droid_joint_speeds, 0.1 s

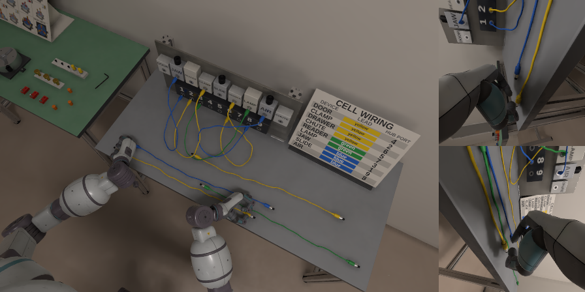R joints 43 21 -34 116 -36 -99 5, 662 -253 29, 5 -79 -62, 100 0 8, 6, tips 24 39 133, 27 77 136, 9 55 92. L joints 38 39 -25 118 -21 -91 11, 657 419 28, 3 79 -61, -100 -1 -7, 6, tips 25 -39 133, 27 -77 136, 9 -55 93. Torso joints 442. Base. Camera 365 -266 1279, 37 20 -91, 46 -89 0

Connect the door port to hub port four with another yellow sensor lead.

[-0.04, 0.01, 0.01, -0.05, -0.01, 0.08, 0.06, 0.95, 0.000, 0.000, 0.000, 0.000, 0.000, 0.000, 0.000, 0.000, 0.000, -0.05, 0.00, 0.00, -0.06, -0.03, 0.09, 0.06, 0.94, 0.000, 0.000, 0.000, 0.000, 0.000, 0.000, 0.000, 0.000, 0.000, 0.000, 0.000, 0.000, 0.00]
